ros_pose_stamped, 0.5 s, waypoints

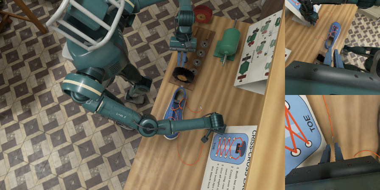R 633 -132 43, 6 6 -100, -100 7 -6, 14. L 400 58 308, 11 -53 -84, -98 -19 -1, 8. Base. Camera 471 -415 1252, -19 28 -94, 94 32 -10
right_pose: {position: {x: 0.6329, y: -0.1319, z: 0.0426}, orientation: {x: -0.682, y: 0.730, z: -0.001, w: 0.042}}
right_gripper: {position: 0.0140}
left_pose: {position: {x: 0.3997, y: 0.0577, z: 0.3078}, orientation: {x: 0.738, y: -0.613, z: 0.218, w: 0.176}}
left_gripper: {position: 0.0080}
base: {forward: 0.0000, left: 0.0000, turn_left: 0.000}

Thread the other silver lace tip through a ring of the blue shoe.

right_pose: {position: {x: 0.6324, y: -0.1313, z: 0.0095}, orientation: {x: -0.682, y: 0.730, z: -0.001, w: 0.042}}
left_pose: {position: {x: 0.3997, y: 0.0577, z: 0.3077}, orientation: {x: 0.738, y: -0.613, z: 0.218, w: 0.176}}
left_gripper: {position: 0.0090}
base: {forward: 0.0001, left: 0.0000, turn_left: 0.000}
